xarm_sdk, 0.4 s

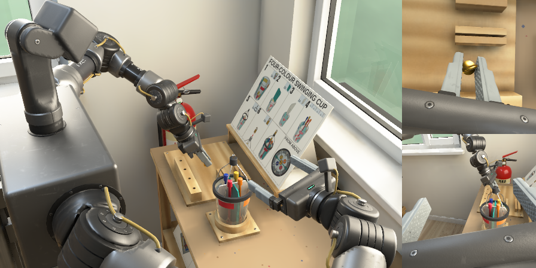R 474 -137 367, -14 99 -7, 98 15 14, 110. L 547 345 81, 49 -17 -85, -32 -95 0, 17. Base. Camera 0 -780 947, 36 77 -52, 90 -43 -2
right.set_servo_cartesian([473.7, -137.3, 367.2, 117.3, -81.2, 161.1])
right.set_gripper_position(850)
left.set_servo_cartesian([546.9, 344.7, 80.8, -179.9, -31.4, -18.7])
left.set_gripper_position(131)
base.move(0.0, 0.0, 0.0)

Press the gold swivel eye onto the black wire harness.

right.set_servo_cartesian([473.9, -137.5, 367.1, 117.4, -81.2, 161.0])
left.set_servo_cartesian([545.1, 328.1, 183.6, -180.1, -31.0, -23.4])
left.set_gripper_position(2)
base.move(-0.1, 0.0, 0.0)
